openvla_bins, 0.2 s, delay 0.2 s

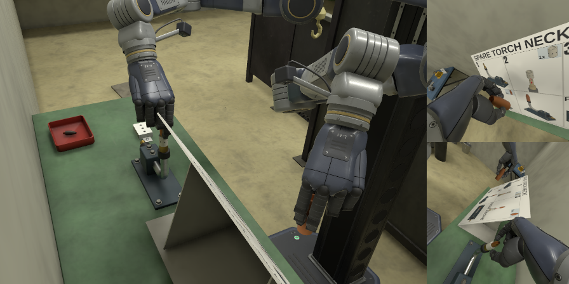R -106 -29 766, -3 82 58, 43 53 -73, 13, tips 15 27 124, 15 67 125, 6 44 74, -10 40 66, -21 39 59. L 144 105 553, -4 82 58, 40 -52 76, 17, tips 15 -30 124, 24 -61 126, 6 -61 125, -10 -43 56, -22 -42 51. Base. Camera 607, 4 -82 -58

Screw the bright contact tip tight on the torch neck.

128 128 128 130 73 89 35 128 128 128 128 128 128 128 128 128 128 128 128 128 128 128 128 128 128 128 128 128 5 128 128 128 128 128 128 128 128 128 128 128 128 128 128 128 128 128 128
